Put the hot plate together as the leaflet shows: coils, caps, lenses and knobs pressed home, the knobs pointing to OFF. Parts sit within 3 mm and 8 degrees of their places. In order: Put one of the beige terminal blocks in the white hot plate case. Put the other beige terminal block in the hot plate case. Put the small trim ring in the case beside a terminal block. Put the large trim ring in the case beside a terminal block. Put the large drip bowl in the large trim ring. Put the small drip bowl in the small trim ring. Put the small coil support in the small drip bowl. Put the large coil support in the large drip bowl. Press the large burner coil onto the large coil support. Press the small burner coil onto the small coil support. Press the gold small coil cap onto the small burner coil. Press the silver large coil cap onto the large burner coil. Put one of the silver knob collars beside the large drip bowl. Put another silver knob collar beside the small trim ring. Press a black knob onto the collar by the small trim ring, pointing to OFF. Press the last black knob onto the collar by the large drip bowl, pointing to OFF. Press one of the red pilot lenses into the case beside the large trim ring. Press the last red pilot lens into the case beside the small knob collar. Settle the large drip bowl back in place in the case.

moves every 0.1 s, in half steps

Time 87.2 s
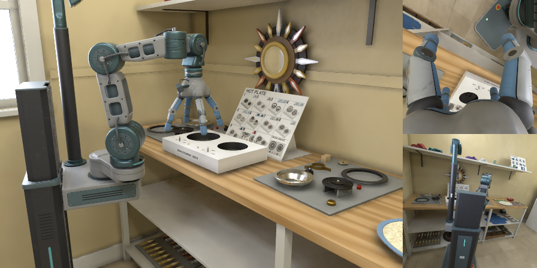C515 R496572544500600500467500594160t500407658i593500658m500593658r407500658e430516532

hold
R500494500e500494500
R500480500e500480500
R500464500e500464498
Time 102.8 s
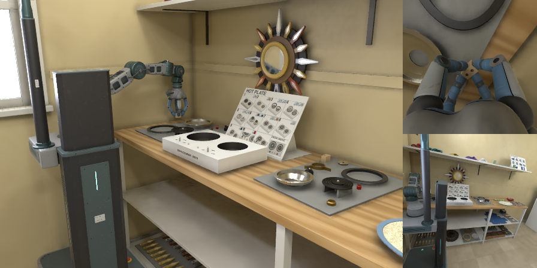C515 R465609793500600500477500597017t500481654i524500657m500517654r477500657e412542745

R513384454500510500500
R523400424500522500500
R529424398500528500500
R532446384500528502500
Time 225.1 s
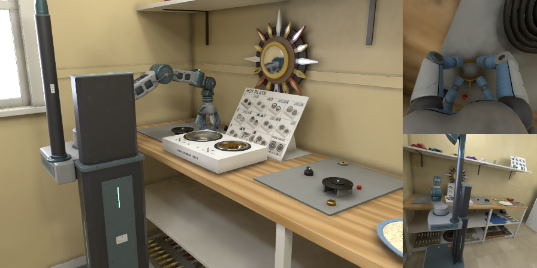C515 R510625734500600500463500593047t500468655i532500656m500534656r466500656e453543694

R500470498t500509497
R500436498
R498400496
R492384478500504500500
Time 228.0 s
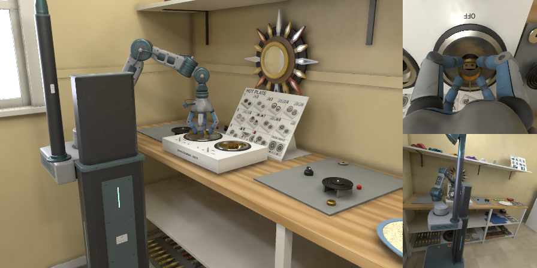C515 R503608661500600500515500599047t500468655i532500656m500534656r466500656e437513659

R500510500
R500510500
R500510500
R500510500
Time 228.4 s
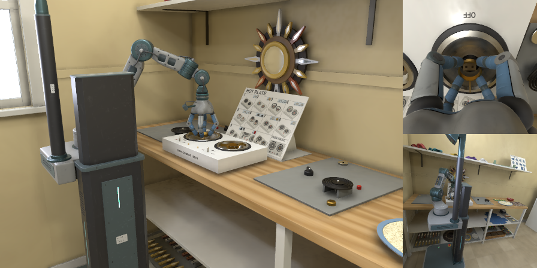C515 R503610661500600500515500599047t500468655i532500656m500534656r466500656e438513659

R500510500
R500510500i483501493m499481493r520501492
R500508500i483501493m499481493r520501492
R500506500i483501493m499481493r520501492
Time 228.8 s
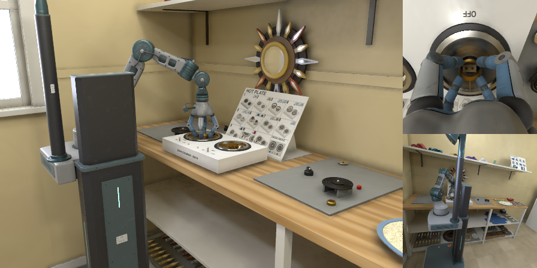C515 R503612661500600500515500599047t500468655i532500656m500534656r467500656e438514659

Ri483501493m499481493r520501492
R500502500i483501493m499481493r520501492
Ri483501493m499481493r520501492
Ri483501493m499481493r520501492
Ri483502493m499481493r520502492
Ri483502493m499481493r520502492
Rt500506498i487501495m499486495r515501494
Rt500502499i496500498m500495498r505500498
Rt500499500i501500500m500501500r499500500
Rt500497500i503500500m500503500r497500500
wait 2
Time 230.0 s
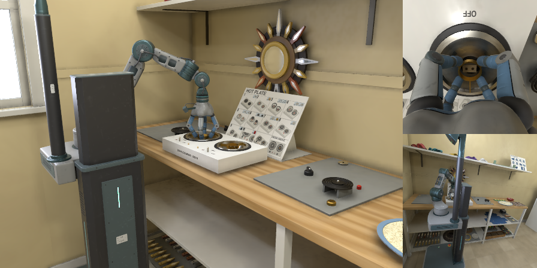C515 R503612661500600500515500599052t500465655i535500656m500537656r464500656e439514659

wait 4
R498500500
R498500502
hold
hold
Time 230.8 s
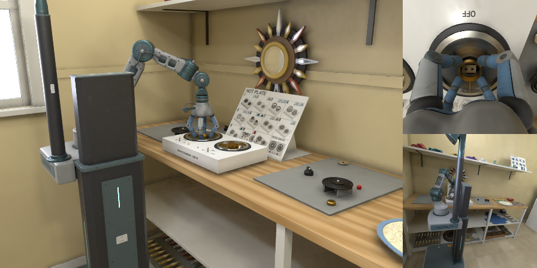C515 R503612661500600500515500599053t500465655i535500656m500537656r463500656e439514659

hold
R500478500
R496458506t500494500i507500500m500506500r494500500
R483444536t500480502i520500501m500519501r481500501
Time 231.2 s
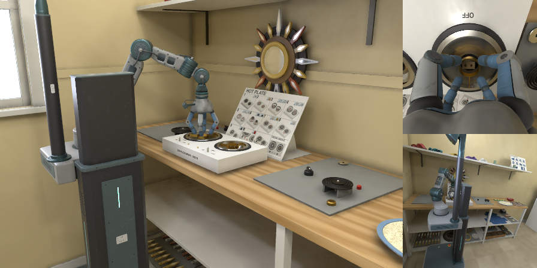C515 R502607662500600500515500599059t500462655i538500656m500540656r461500656e437513659

R467446572500502500500t500468502i532500502m500531501r469500501
R455466599t500462502i539500502m500538501r461500501
R450492609t500469500i533500500m500532500r468500500
R446508613
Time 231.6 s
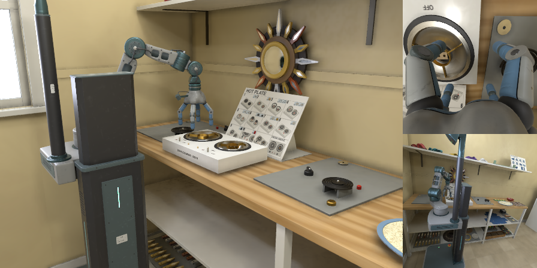C515 R493601683500600500516500599140t500420658i579500658m500579658r421500658e428511666

R446514615
R446518615
R450520611500502500500
R453520601r499500500
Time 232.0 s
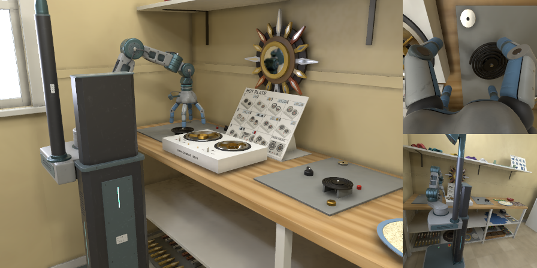C515 R482605706500600499517501599149t500416657i584500657m500584657r416500658e422512676

R461518585
R471512562
R481508540
R490504520
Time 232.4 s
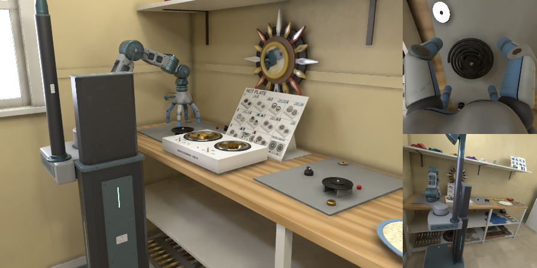C515 R476607718500600499517501599149t500416657i584500657m500584657r415500658e420514682

R498502506
hold
hold
hold
R500516500
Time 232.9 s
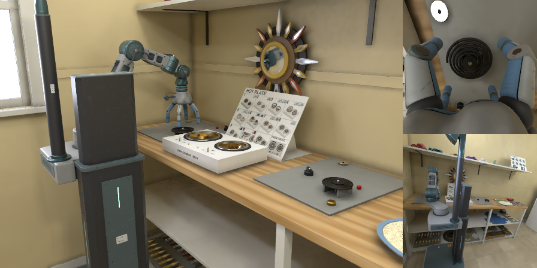C515 R476608718500600500517500599149t500416657i584500657m500584657r415500658e420514683

R500532500500498500500
R500542500
R500542500
R498536500
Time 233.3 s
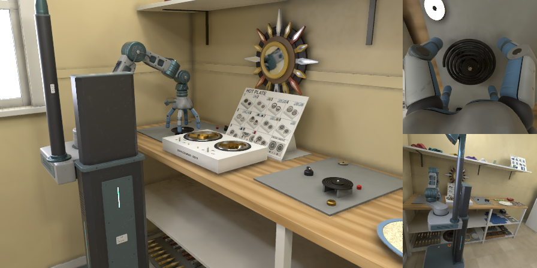C515 R476615718500600500516500599149t500416657i584500657m500584657r415500658e423516684

R498526500t500506500i493500500m500494500r506500500
R500514500t500512500i487500500m500488500r512500500
R500506500t500512500i487500500m500488500r512500500
R500502500t500501500i498500500m500499500r501500500
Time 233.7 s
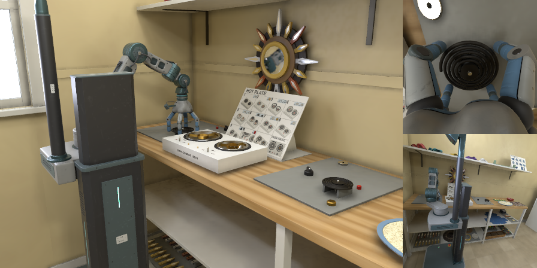C515 R476619718500600500516500599130t500426657i574500657m500575658r425500658e424517685

Rt500505501i491500501m500492501r507500501
Rt500512501i481500501m500481501r518500501
Rt500519500i471500500m500471500r528500500
Rr527500500
R500488500
R500470500t500516501
R504438494
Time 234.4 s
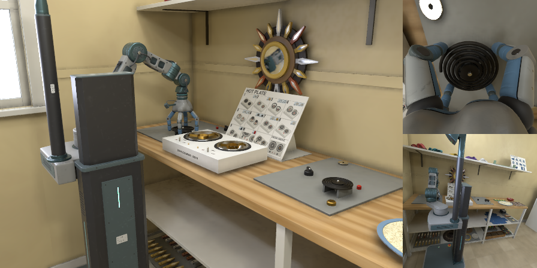C515 R476617719500600500516500599126t500428657i572500658m500573658r427500658e423516685

R508404482
R519398458
R535418428
R547446403500500502500
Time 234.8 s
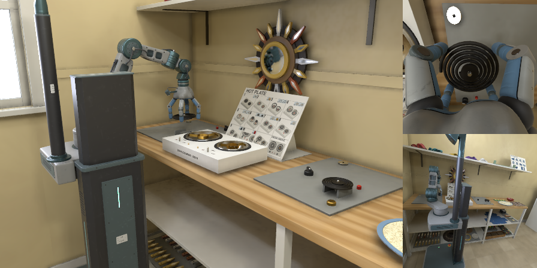C515 R480598710501600500516500599126t500428658i572500658m500573658r427500658e419511677

R552466391
R552482387
R554490385
R554498385
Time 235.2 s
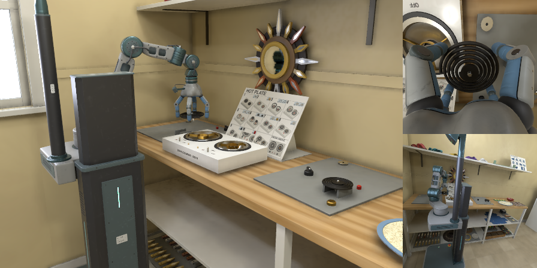C515 R491594687500600500516500599125t500428658i572500658m500573658r427500658e424510668

R554504387500498500500
R549516397
R541528413
R529536440
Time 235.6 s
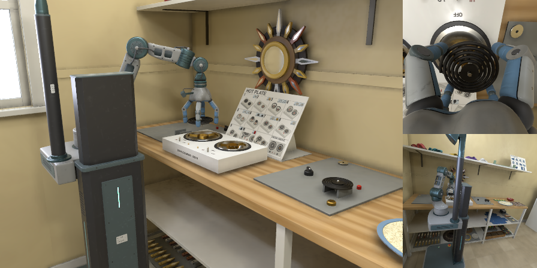C515 R501597665500600501515499599125t500428658i572500658m500573658r427500658e433511660

R514536468
R504526488
R500512498
hold
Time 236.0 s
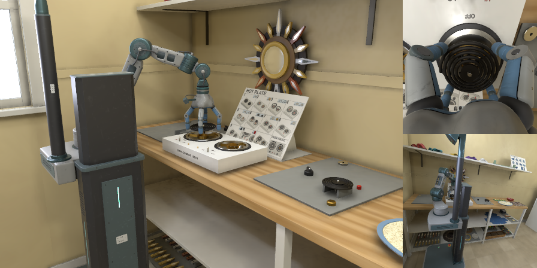C515 R503603661500600500515500599125t500428658i572500658m500573658r427500658e436512658

hold
hold
R500500500
R498504500
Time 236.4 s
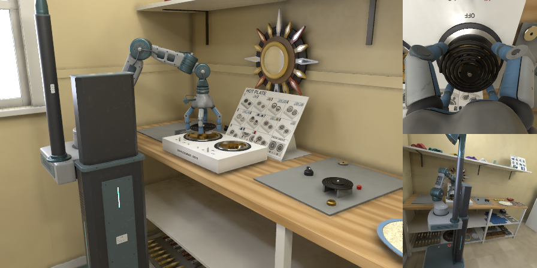C515 R503603661500600500515500599125t500428658i572500658m500573658r427500658e436512658

R498506500
R498508500
R500508500
R500508500
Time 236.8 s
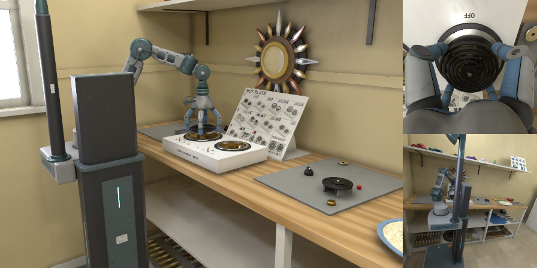C515 R503604661500600500515500599125t500428658i572500658m500573658r427500658e436512658

R500508500
R498510500
R500510500
R500508500
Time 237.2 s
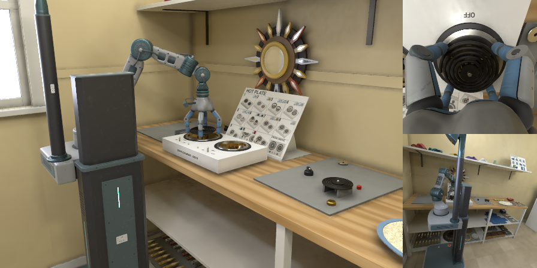C515 R503607661500600500515500599125t500428658i572500658m500573658r427500658e437513659

R500508500
R500508500
R500508500
R500506500
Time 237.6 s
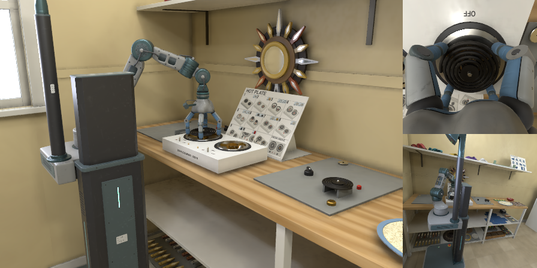C515 R503608661500600500515500599125t500428658i572500658m500572658r427500658e438513659

R500498500
hold
hold
R498500500
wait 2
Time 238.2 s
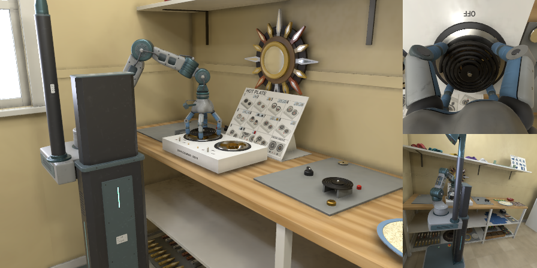C515 R503608661500600500515500599125t500428658i572500658m500572658r427500658e438513659

hold
R498502502
R498504502
R498506502
R498508502
R500510500
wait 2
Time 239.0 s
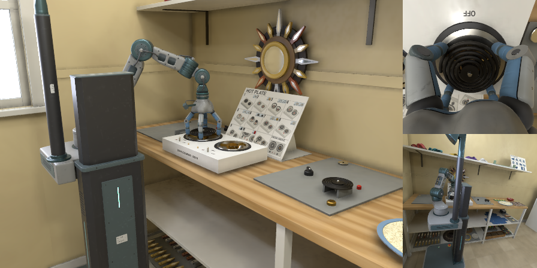C515 R503609661500600500515500599125t500428658i572500658m500572658r427500658e438513659

R502500500500500500500
hold
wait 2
R500500500
hold
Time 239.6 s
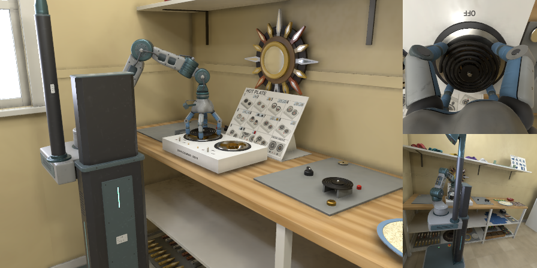C515 R503608661500600500515500599125t500428658i572500658m500572658r427500658e438513659

hold
hold
hold
R500498500
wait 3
R500500500t500511501i483500501m501483501r517500501
Rt500502500i496500500m500496500r504500500
Rt500498500i502500500m500502500r498500500
Rt500496500i503500500m500503500r497500500
Rt500493500i507500500m500506500r494500500
Rt500493500i507500500m500507500r493500500
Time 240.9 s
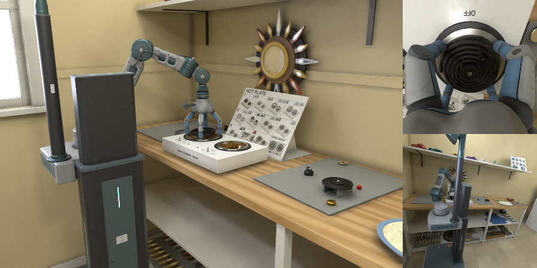C515 R503608661501600500515500599136t500422658i577500658m500577658r422500658e438513659

Rt500496500i505500500m500504500r496500500
Ri502500500
R500496500
R498488500
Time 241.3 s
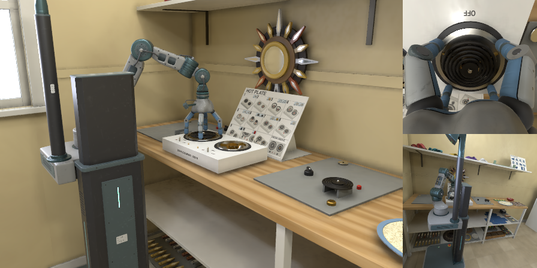C515 R503608661500600500515500599142t500419658i581500658m500580658r419500658e437513659

R498480500
hold
hold
Rt500502500i498500500m500498500r502500500
Rt500512500i488500500m500489500r511500500
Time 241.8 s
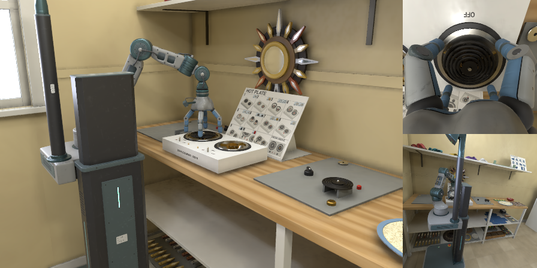C515 R503606661500600500515500599141t500419658i580500658m500580658r420500658e436513659

Rm500489500r511500500
Rt500511500i489500500m500489500r511500500
Rt500511500i489500500m500489500r511500500
Rt500512500i489500500m500489500r511500500
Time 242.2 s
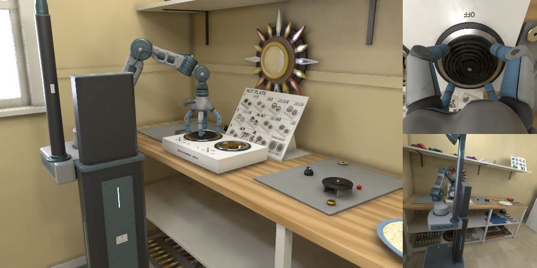C515 R503606661500600500515500599114t500434658i567500658m500567658r432500658e436513659

Rt500512500i489500500m500489500r511500500
Rt500505500i496500500m500496500r510500500
Rt500504500i495500500m500495500r505500500
Rt500501500i498500500m500499500r501500500
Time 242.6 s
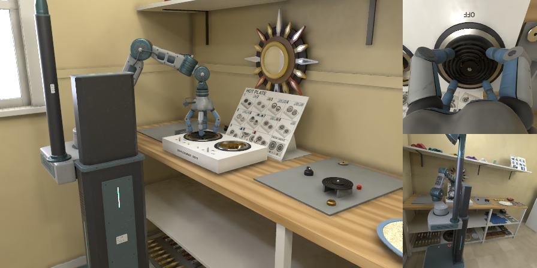C515 R503606661500600500515500599094t500444658i558500658m500558658r444500658e436513659

Rt500505499i492500499m500492499r505500499
Rt500501500i499500500m500499500r502500500
Ri498500500m500498500r501500500
R500504500
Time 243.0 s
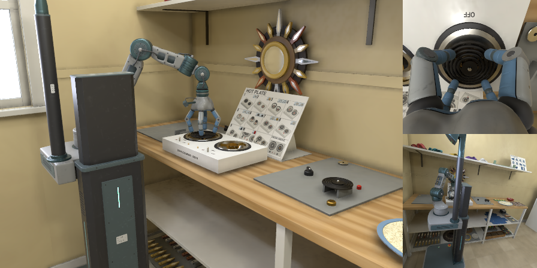C515 R503606661501600500515500599090t500446658i555500658m500555658r446500658e436513659

R500510500t500499500
R500516500
R500516500
R500520500
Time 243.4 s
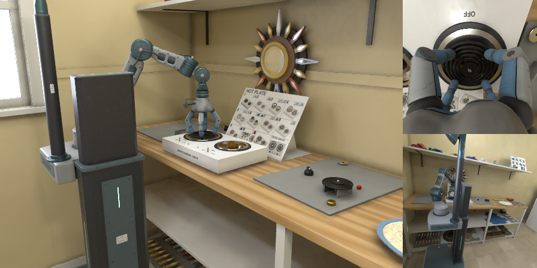C515 R503607661501600500515500599090t500446657i554500657m500555658r446500658e437513659

R500528500
hold
R500530502i500500501
hold
hold
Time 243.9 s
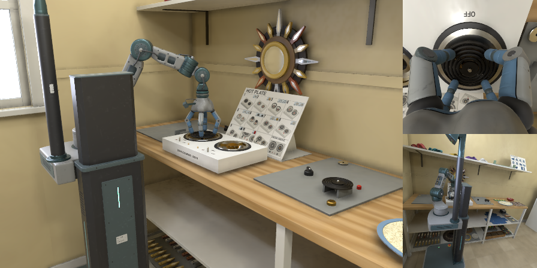C515 R503607661501600500515500599090t500446657i554500657m500555657r446500657e438513659

R500510502
R500494502
R500492502500500500500m500499500
R498492500
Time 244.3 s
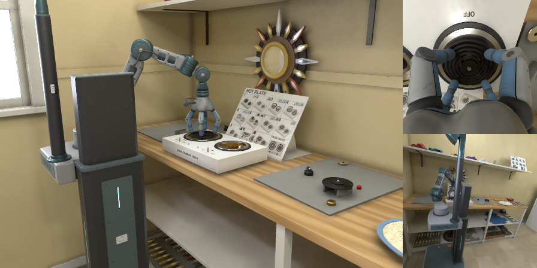C515 R503606661500600500515500599090t500445657i555500658m500555657r445500658e437513659

hold
hold
hold
R500482500
R506466496t500494500i506500500m500506500r494500500
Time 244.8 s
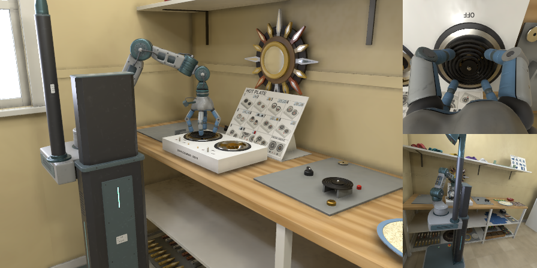C515 R503605661500600500515500599090t500445657i555500658m500554657r445500658e436512659

R530460476500502500500t500484500i516500500m500517500r484500500
R557466453500504500500
R575486439500506500500
R579506437500506500500
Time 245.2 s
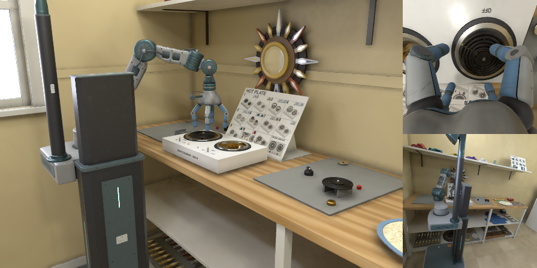C515 R513598653500600500517500598120t500430658i569500658m500569657r431500658e443514654

R581518435500506500500
R581524435500506500500
R571524441
R559522451500504498500
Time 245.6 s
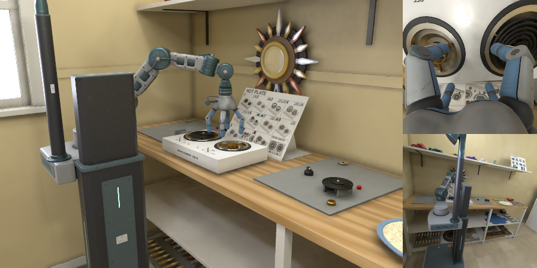C515 R530602640499600500521501598122t500429657i570500658m500571657r430500658e460523646

R544516465500504498500
R530512478500504498500
R514506490
R504502496
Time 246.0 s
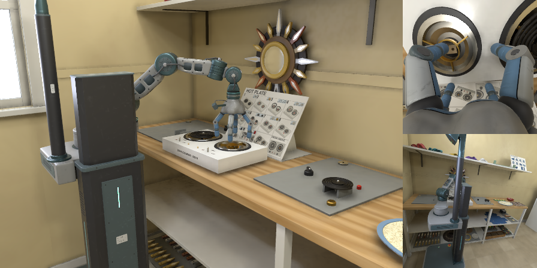C515 R536605635499600500523500597122t500429657i570500658m500571657r430500658e466528641

hold
hold
B498500500
B493500500
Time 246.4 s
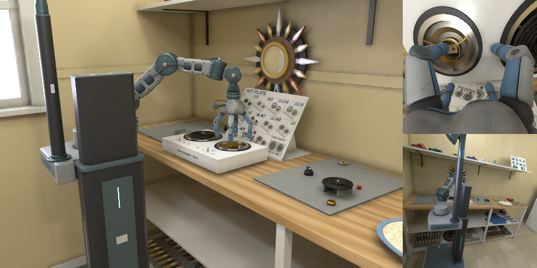C515 R537605634500600500523500597122t500429657i570500658m500571657r430500658e466528641

B485500500
B477500500
B470500500
B463500500
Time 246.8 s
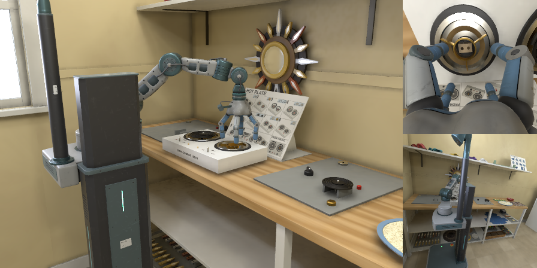C515 R543605625500600500523500597122t500429657i570500658m500571657r430500658e471528634

B456500501
B450500501
B445500501
B440500500
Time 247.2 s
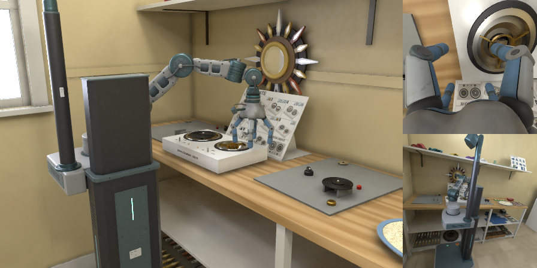C515 R556605607500600500523500597122t500429657i570500658m500571657r430500658e484528616

B436500500
B433500501
B432500501
B431500501
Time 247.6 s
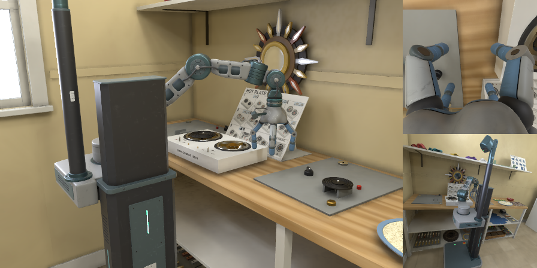C515 R573605582500600500523500597122t500429657i570500658m500571657r430500658e500528592

B430500501
B430500501
B432500500
B435500500
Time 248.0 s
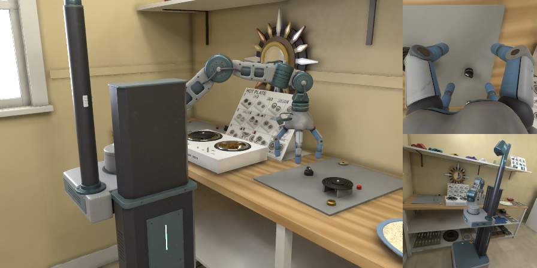C515 R591605558500600500523500597122t500429657i570500658m500571657r430500658e518528567

B438500501
B441500501
B446500500
B452500500
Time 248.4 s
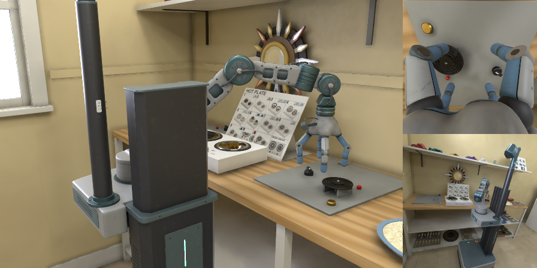C515 R606605537500600500523500597122t500429657i570500658m500571657r430500658e533528546

B459500500
B465500501
B472500501
B480500500
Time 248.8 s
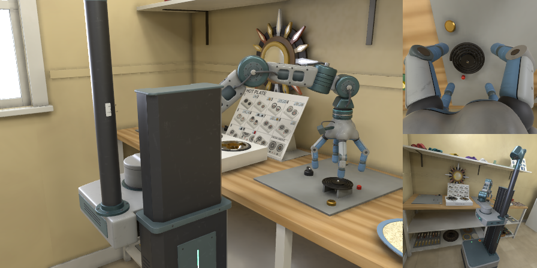C515 R614605526500600500523500597122t500429657i570500658m500571657r430500658e543528533

B488500500
hold
hold
hold
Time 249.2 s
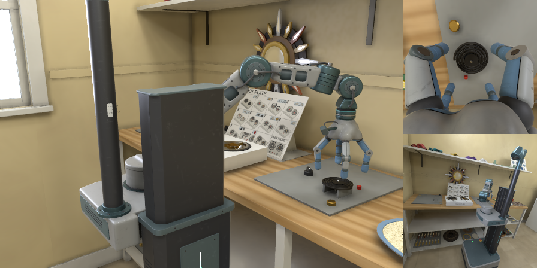C515 R615605525500600500523500597122t500429657i570500658m500571657r430500658e544528531

hold
hold
R496526502500498500500
R492552506500496500500
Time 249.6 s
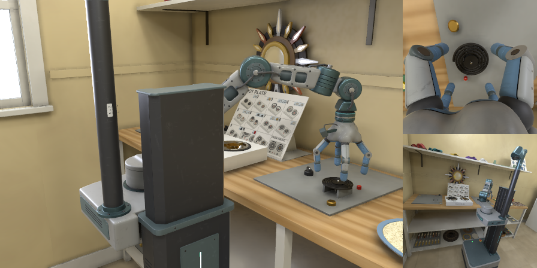C515 R615609525500600500522500598122t500429657i570500658m500571657r430500658e544528531

R494558504
R498548502
R498536500
R498526500t500506500i495500500m500494500r505500500
